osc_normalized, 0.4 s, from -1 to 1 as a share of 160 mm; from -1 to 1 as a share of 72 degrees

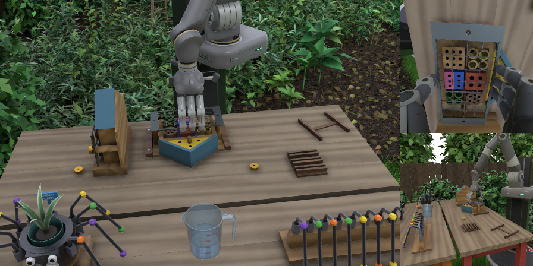R 250 -337 112, 1 -1 -100, 82 -57 2, 118, tips 0 -73 176, 30 68 178, 0 68 178, -30 69 178. Base. Camera 1219 -1091 863, -64 53 -56, 65 76 -4

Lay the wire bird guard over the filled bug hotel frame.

[0.000, 0.003, -0.061, -0.001, 0.003, -0.004, -0.36, 0.000, 0.000, 0.000, 0.000, 0.000, 0.000, 0.000, 0.000, 0.000, 0.000, 0.000, 0.000, 0.000, 0.000, 0.000]
